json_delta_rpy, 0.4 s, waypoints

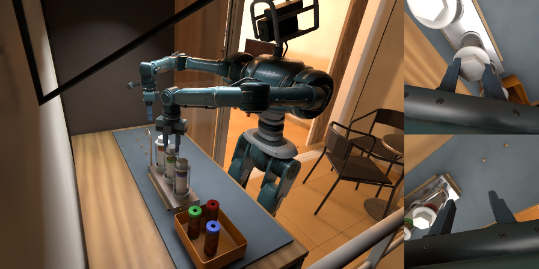R 507 -249 249, -1 1 -100, -33 -94 -1, 56. L 503 -3 206, -1 1 -100, -72 69 1, 35. Base. Camera 824 744 671, -47 -77 -44, -87 49 7

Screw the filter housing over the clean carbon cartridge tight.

{"right": {"position": {"x": 0.2, "y": -0.1, "z": -0.1}}, "left": {"position": {"x": 0.7, "y": -0.5, "z": -0.1}, "rotation": {"roll": -0.5, "pitch": -0.5, "yaw": -50.7}, "grip": 0.00}, "base": {"forward": 0.1, "left": -0.1, "turn_left": 0.0}}
